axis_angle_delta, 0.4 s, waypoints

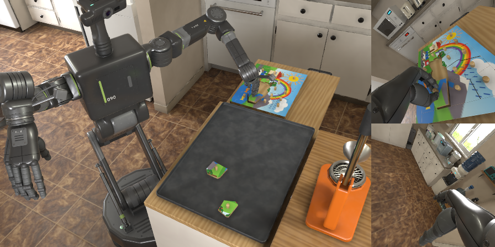R 529 -349 460, 0 0 -100, 92 -39 0, 96, tips 15 -12 123, 21 106 124, 4 106 125, -13 107 122, -28 104 102. L 167 620 19, 0 -1 -100, 65 -76 0, 5, tips 15 -36 124, 23 -57 126, 7 -56 125, -10 -42 58, -22 -41 52. Base. Camera 1195 -278 1102, -66 32 -68, 51 86 -8

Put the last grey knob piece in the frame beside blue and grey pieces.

right position: 0.0 0.0 0.0; rotation: 0.60 0.80 -0.05 0.1
left position: 0.2 -0.2 0.1; gripper: 0.0; thumb: 0.0 -0.6 -0.2; index: 0.0 0.3 -0.1; middle: 0.0 0.4 -0.2; ring: 0.0 0.0 0.0; little: 0.0 0.0 0.0
base: 0.0 0.0 0.0
